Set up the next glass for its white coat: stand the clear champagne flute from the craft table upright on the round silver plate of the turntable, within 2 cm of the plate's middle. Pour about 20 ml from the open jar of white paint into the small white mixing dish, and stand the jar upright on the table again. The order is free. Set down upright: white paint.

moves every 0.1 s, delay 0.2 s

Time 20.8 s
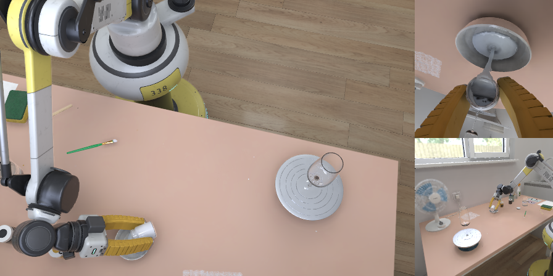C567 R459724282577562512456539581040e427622357

hold
hold
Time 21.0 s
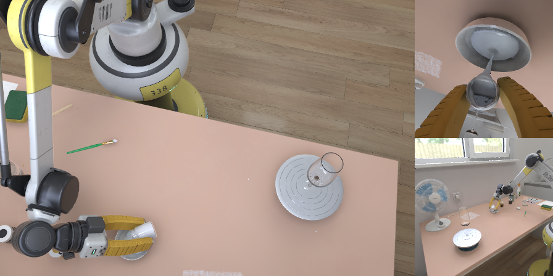C567 R459724282577562512457539581040e427622357

R500500500500500501500
R500500500499500503500
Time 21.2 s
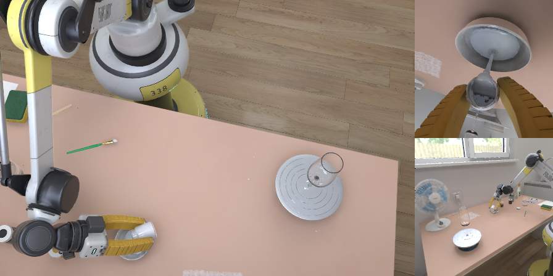C567 R459724282577562512457539581040e427622357

R501501500497500507500
R501501500495500511500
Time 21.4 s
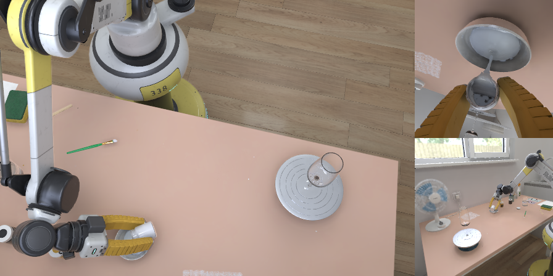C567 R459724282577563512456538581040e427622358

R501502500494500514500
R500502500493500515500
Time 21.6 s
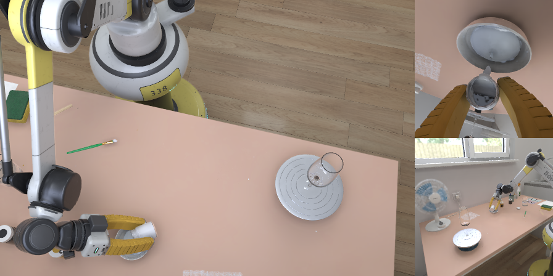C567 R459725282573568510454538580040e428620359

R500501500492501516500
R499500500492501517500
